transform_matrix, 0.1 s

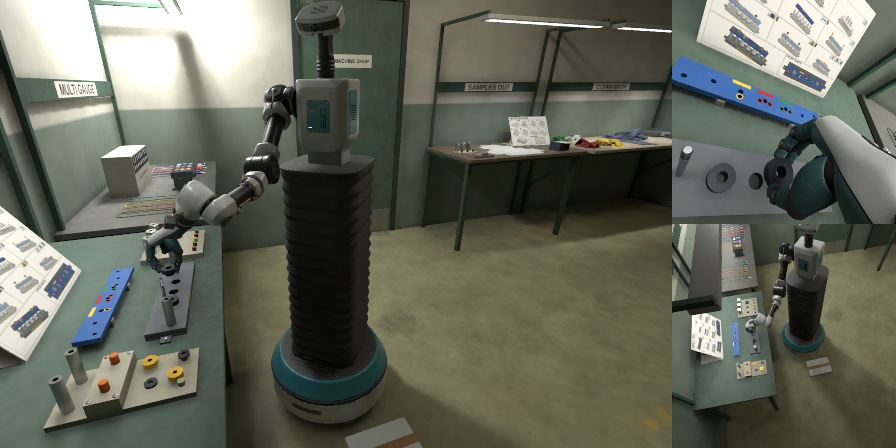R 617 -221 101, -1 0 -100, 27 -96 0, 29, tips 15 25 124, 24 68 125, 7 70 125, -10 43 56, -22 42 51. Base. Camera 1219 489 555, -87 -32 -38, -35 94 0
matrix: 0.962 0.272 -0.011 0.617 0.272 -0.962 0.000 -0.221 -0.010 -0.003 -1.000 0.101; gripper: 0.029; thumb: 0.015 0.025 0.124; index: 0.024 0.068 0.125; middle: 0.007 0.070 0.125; ring: -0.010 0.043 0.056; little: -0.022 0.042 0.051
base: 0.000 0.000 0.000

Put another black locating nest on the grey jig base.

matrix: 0.963 0.270 -0.005 0.616 0.270 -0.963 0.003 -0.222 -0.004 -0.004 -1.000 0.061; gripper: 0.015; thumb: 0.018 0.057 0.112; index: 0.021 0.050 0.119; middle: 0.006 0.055 0.119
